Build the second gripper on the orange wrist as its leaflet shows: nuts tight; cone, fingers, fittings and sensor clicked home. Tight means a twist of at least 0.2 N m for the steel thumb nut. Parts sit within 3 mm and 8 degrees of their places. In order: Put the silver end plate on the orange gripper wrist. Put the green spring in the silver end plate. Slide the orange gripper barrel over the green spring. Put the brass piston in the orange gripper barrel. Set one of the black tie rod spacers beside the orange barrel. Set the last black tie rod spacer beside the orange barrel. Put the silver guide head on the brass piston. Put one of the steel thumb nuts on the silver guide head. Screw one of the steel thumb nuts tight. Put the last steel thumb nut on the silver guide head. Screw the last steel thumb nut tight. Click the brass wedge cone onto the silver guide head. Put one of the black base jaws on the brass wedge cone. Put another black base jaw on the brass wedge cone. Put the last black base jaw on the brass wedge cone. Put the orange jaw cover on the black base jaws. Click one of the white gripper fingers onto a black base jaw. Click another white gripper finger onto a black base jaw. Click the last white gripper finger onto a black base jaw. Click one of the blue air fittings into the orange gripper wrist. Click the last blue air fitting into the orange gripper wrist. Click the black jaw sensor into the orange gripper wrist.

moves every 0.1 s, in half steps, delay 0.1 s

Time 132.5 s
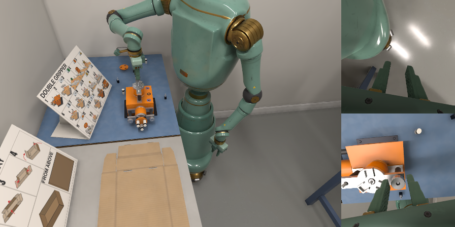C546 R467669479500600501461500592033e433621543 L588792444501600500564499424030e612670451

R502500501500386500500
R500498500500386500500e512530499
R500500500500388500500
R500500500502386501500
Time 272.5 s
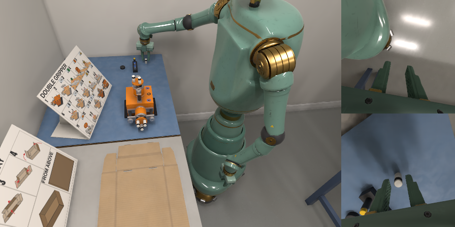C546 R468705578500600499599500487029e539636580 L592792393500600500516499401030e616669387

hold
hold
R500500500
R500500500500500500471
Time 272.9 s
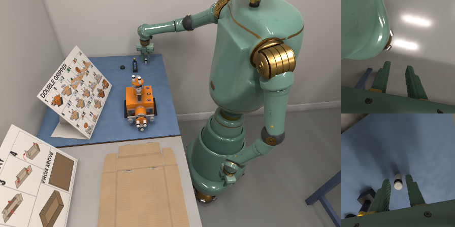C546 R468707578500600499599500487029e539637579 L592792393500600500516499401030e616669387

hold
hold
hold
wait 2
R500480496
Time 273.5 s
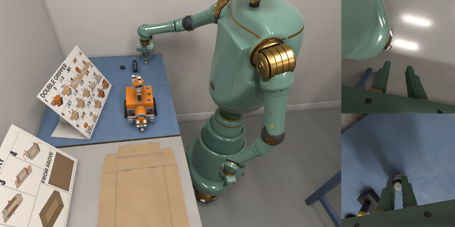C546 R468707578500600499599500487013e539637579 L592792393500600500516499401030e616669387

R500460487
R502454462
R504458434
R505456412
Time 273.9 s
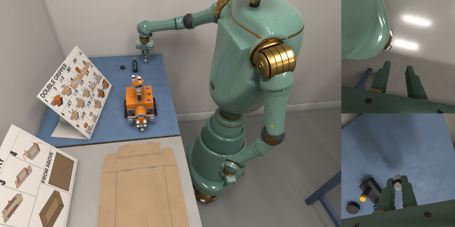C546 R468699573499600500599500487013e540634581 L592792393500600499516499401030e616669387

R503452397
R504448388
R503448386500498500500
R503448386
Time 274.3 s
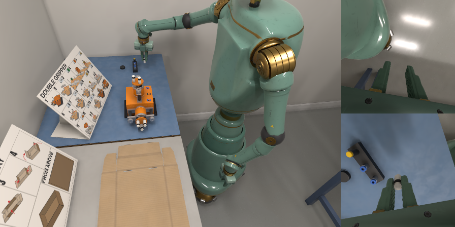C546 R469689550499600500599501487013e537634580 L592792393500600499516499401030e616669387

R504446384
R504446384e449498452
R503446386
R503446386498498499500
